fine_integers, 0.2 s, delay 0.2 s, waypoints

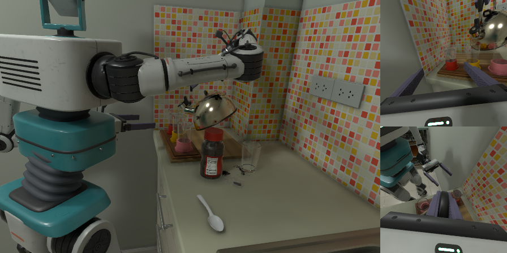R 498 -183 283, -21 70 -69, 96 29 -1, 21. L 437 26 98, 92 -36 -13, -36 -93 -1, 128. Base. Camera -403 -654 437, 84 45 -32, 48 -87 5
49806,-18311,28257,-14456,-19348,-6166,2094,43653,2602,9823,21524,-4121,18986,12800,0,0,0

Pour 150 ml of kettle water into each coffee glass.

49446,-17482,28716,-14909,-20013,-5715,0,43623,2612,9861,21583,-4202,18996,12800,46,-7,-3
